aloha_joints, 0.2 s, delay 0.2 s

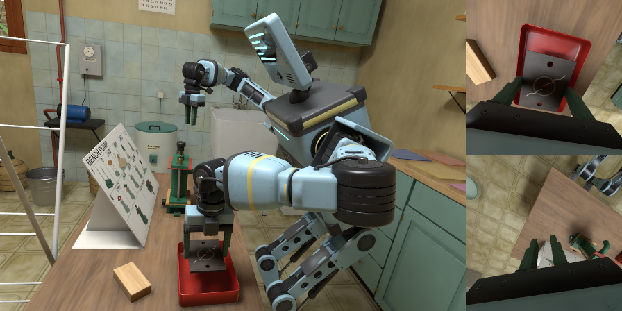R joints 155 49 -108 103 -67 93 9, 491 -263 273, 0 0 -100, -67 74 0, 25. L joints 139 68 -118 117 91 -76 -39, 444 348 82, 0 -1 -100, -100 -6 0, 85. Torso joints 355. Base. Camera 512 928 537, -18 -93 -32, -98 15 11
[2.425, 1.185, -2.064, 2.049, 1.586, -1.335, -0.675, 0.78, 2.700, 0.855, -1.888, 1.798, -1.172, 1.625, 0.161, 0.22, 0.355, 0.000, 0.000, 0.000]

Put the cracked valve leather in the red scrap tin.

[2.391, 1.175, -2.070, 2.055, 1.555, -1.307, -0.661, 0.69, 2.699, 0.854, -1.889, 1.797, -1.173, 1.625, 0.160, 0.22, 0.355, 0.000, 0.000, 0.000]
